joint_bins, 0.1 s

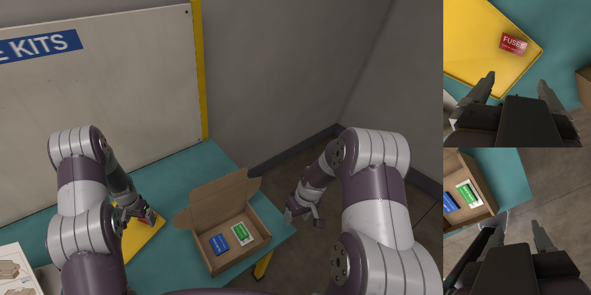R joints 11 20 39 98 1 24 -32, 401 -253 179, -1 1 -100, 34 -94 -1, 60. L joints 21 55 2 109 1 16 -31, 416 323 108, -2 -1 -100, -15 -99 2, 92. Torso joints 792. Base. Camera 25 2 892, 71 1 -70, 2 -100 0

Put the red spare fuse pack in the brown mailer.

128 128 128 128 128 128 128 163 126 142 123 106 125 141 121 249 128 128 128 128
